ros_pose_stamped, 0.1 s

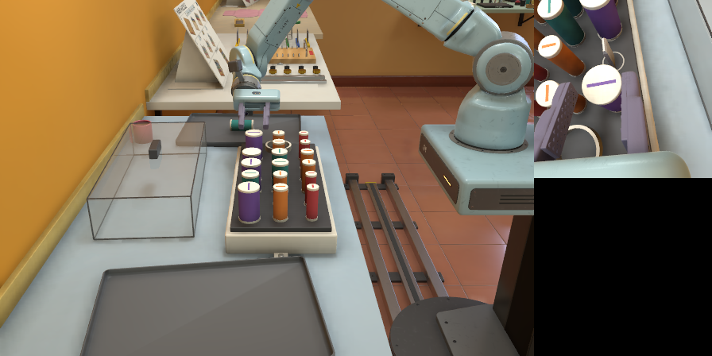R 609 26 130, 2 88 -48, 100 -1 1, 41. Base. Camera 546 1113 514, 1 -90 -43, -100 -1 0
pose: {position: {x: 0.6091, y: 0.0257, z: 0.1303}, orientation: {x: -0.611, y: -0.607, z: -0.364, w: 0.355}}
gripper: {position: 0.0414}
base: {forward: 0.0000, left: 0.0000, turn_left: 0.000}

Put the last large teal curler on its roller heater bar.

pose: {position: {x: 0.6173, y: -0.0164, z: 0.1454}, orientation: {x: -0.666, y: -0.585, z: -0.351, w: 0.301}}
base: {forward: 0.0000, left: 0.0001, turn_left: 0.000}
